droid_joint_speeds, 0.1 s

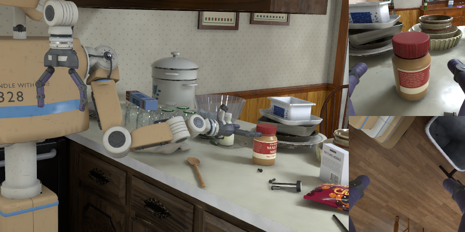R joints 141 -9 -101 86 -73 51 151, 299 -1 289, 0 0 -100, 79 61 0, 100, tips 0 -59 146, 0 58 147. L joints 30 -10 58 104 28 -14 53, 319 725 133, 17 97 -14, 98 -18 -1, 110, tips 0 64 146, 0 -63 147. Torso joints 564. Camera 1432 -561 527, -75 63 -21, 64 77 4

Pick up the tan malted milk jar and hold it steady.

[0.00, 0.00, 0.00, 0.00, 0.00, 0.00, 0.00, 0.20, 0.000, 0.000, 0.000, 0.000, 0.000, 0.000, -0.01, 0.09, 0.05, -0.23, -0.07, 0.11, 0.13, 0.13, 0.000, 0.000, 0.000, 0.000, 0.000, 0.000, 0.000]
